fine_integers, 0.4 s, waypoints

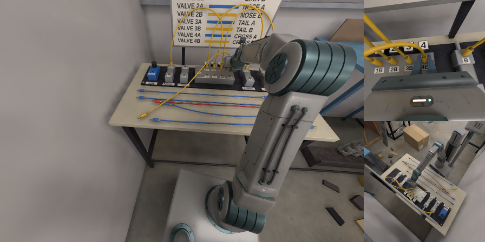R 755 59 70, 75 12 -65, 15 -99 0, 13. Base. Camera -6 168 454, 59 14 -79, 24 -97 0
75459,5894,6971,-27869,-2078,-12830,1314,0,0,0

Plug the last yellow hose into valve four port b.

75588,5921,7182,-28017,-2088,-12460,48,1,0,0
